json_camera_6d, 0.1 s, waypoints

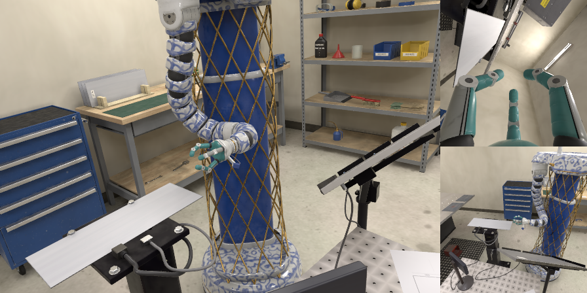R -80 47 1248, -74 29 -60, -8 -93 -36, 40, tips 0 -28 147, 24 14 147, -25 14 147. Camera 613, -11 -92 -37
{"arm": {"position": [-0.080, 0.047, 1.248], "rotation": [0.668, 0.216, -0.713, -0.079, -0.931, -0.356], "gripper": 0.040, "thumb": [0.000, -0.028, 0.147], "index": [0.024, 0.014, 0.147], "middle": [-0.025, 0.014, 0.147]}}

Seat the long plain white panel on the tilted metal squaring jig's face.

{"arm": {"position": [-0.076, 0.088, 1.264], "rotation": [0.667, 0.216, -0.713, -0.080, -0.931, -0.356], "gripper": 0.040, "thumb": [0.000, -0.028, 0.147], "index": [0.024, 0.014, 0.147], "middle": [-0.025, 0.014, 0.147]}}
